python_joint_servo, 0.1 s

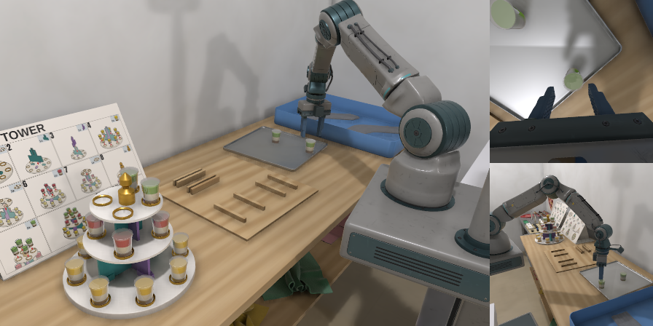R joints 28 57 -30 81 33 50 -24, 472 -439 83, -1 0 -100, -70 -72 1, 54. Torso joints 579. Camera 29 962 630, 41 -81 -43, -88 -47 6
arm.servo_j([0.492, 1.003, -0.528, 1.419, 0.573, 0.880, -0.416])
arm.gripper.move(0.054)
torso.move(0.579)

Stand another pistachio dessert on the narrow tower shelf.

arm.servo_j([0.500, 1.014, -0.524, 1.412, 0.578, 0.867, -0.417])
